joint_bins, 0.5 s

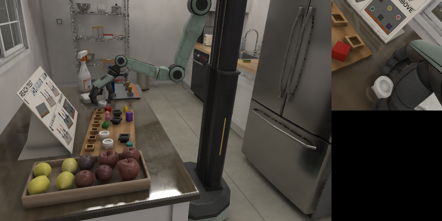R joints 6 10 98 17 -72 -26, 638 18 942, 3 2 -100, 94 34 4, 59, tips 20 17 149, 31 95 150, 8 95 150, -14 49 80. Torso joints 780. Base. Camera 609 1398 1462, -23 -89 -39, -97 23 4

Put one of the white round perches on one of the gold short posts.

128 128 128 128 128 128 94 128 133 128 128 122 128 128 122 128 128 128 128 128 128 128 128
